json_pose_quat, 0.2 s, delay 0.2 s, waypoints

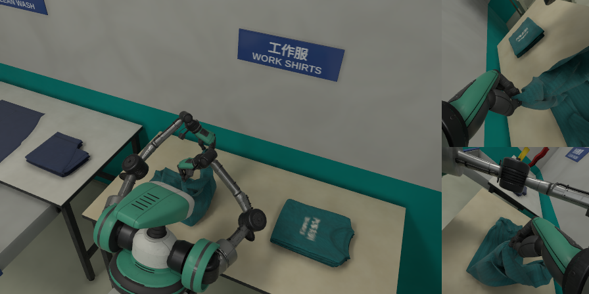R 439 70 1066, 0 9 -100, 14 99 9, 0, tips 12 48 122, 21 43 123, 3 53 128, -12 47 121, -28 49 109. L 660 62 1066, 14 1 -99, -10 99 -1, 0, tips 15 -36 123, 21 -49 125, 5 -44 124, -12 -47 122, -28 -49 109. Base. Camera -639 -593 2336, 69 31 -65, 43 -90 2
{"right": {"position": [0.439, 0.070, 1.066], "rotation": [0.003, -0.069, -0.997, -0.044], "gripper": 0.000, "thumb": [0.012, 0.048, 0.122], "index": [0.021, 0.043, 0.123], "middle": [0.003, 0.053, 0.128], "ring": [-0.012, 0.047, 0.121], "little": [-0.028, 0.049, 0.109]}, "left": {"position": [0.660, 0.062, 1.066], "rotation": [0.070, -0.052, 0.996, -0.001], "gripper": 0.000, "thumb": [0.015, -0.036, 0.123], "index": [0.021, -0.049, 0.125], "middle": [0.005, -0.044, 0.124], "ring": [-0.012, -0.047, 0.122], "little": [-0.028, -0.049, 0.109]}, "base": [0.000, 0.000, 0.000]}

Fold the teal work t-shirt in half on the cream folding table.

{"right": {"position": [0.439, 0.069, 1.066], "rotation": [0.002, -0.069, -0.997, -0.046], "thumb": [0.021, 0.082, 0.100], "index": [0.018, 0.024, 0.112], "middle": [0.005, 0.035, 0.118], "little": [-0.028, 0.050, 0.109]}, "left": {"position": [0.660, 0.061, 1.066], "rotation": [0.070, -0.052, 0.996, -0.002], "thumb": [0.020, -0.072, 0.103], "index": [0.018, -0.025, 0.113], "middle": [0.005, -0.035, 0.118], "little": [-0.028, -0.048, 0.109]}, "base": [0.003, 0.078, -0.004]}
